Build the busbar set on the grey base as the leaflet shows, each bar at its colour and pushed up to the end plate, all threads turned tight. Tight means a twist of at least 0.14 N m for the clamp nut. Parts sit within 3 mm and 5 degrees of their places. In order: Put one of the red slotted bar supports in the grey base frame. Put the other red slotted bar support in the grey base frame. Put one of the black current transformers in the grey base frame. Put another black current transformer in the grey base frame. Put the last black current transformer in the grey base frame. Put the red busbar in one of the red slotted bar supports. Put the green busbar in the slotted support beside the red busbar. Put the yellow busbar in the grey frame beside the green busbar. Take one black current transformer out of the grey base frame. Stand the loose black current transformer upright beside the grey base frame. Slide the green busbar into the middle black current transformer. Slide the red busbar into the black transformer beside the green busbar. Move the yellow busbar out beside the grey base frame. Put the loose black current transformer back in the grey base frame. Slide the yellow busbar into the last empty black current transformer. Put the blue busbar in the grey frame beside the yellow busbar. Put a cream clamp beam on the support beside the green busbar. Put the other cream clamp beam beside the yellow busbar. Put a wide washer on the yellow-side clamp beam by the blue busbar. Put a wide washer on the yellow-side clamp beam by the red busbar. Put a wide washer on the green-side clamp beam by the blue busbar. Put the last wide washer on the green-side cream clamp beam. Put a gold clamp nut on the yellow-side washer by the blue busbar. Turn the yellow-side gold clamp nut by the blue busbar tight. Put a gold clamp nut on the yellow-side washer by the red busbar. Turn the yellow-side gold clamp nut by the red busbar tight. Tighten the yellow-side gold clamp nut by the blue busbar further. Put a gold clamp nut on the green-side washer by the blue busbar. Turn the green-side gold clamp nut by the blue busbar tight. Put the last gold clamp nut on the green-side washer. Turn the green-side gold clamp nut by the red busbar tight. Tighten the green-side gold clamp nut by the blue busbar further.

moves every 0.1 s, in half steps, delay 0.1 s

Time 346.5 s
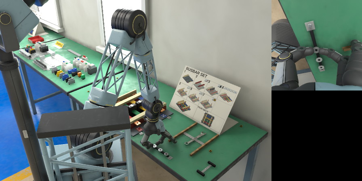C530 R519766554505600502591495542013t500480657i530612667m500516660r470614666e492586534

R500474500
R498464502
R495458507500496500500
R490456513500492500500
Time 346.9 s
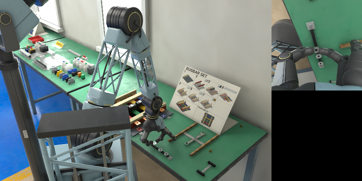C530 R519760554505600502591495542013t500480657i530611667m500516660r470611668e488582530

R478456531500484500500
R466456549500476500500
R454454564498468500500
R445454572498462502500
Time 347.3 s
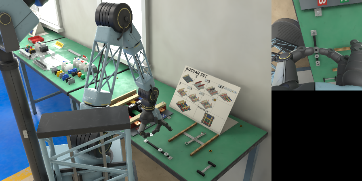C530 R514750562505600503584495554013t500480657i530611667m500516660r470611668e478577526

R439458574498458502500
R437464575500456502500
R433472577500454502500
R431478578498452502500
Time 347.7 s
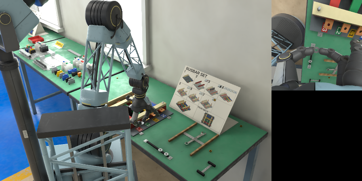C530 R498741580503600503559496581013t500480657i530611667m500516660r470611668e467574524

R429484578498452502500
R427488576500454502500e495508521
R427492576500456502500
R429496576500456502500
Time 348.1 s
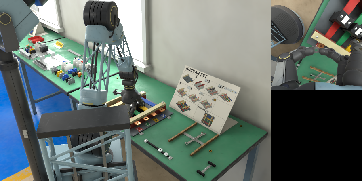C530 R483738597501600502527498596013t500480657i530611667m500516660r470611668e465576529

R427502578500456502500
R425504576500456502500
R427506576500454500500
R427508576500452500500
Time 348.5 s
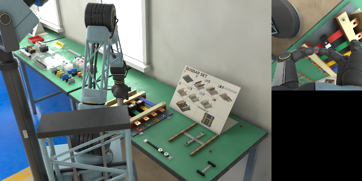C530 R469739612500600501498499600013t500480657i530611667m500516660r470611668e463579536

R425510576498452500500
R427512574498450502500
R434518565500452502500
R446526553502458500500
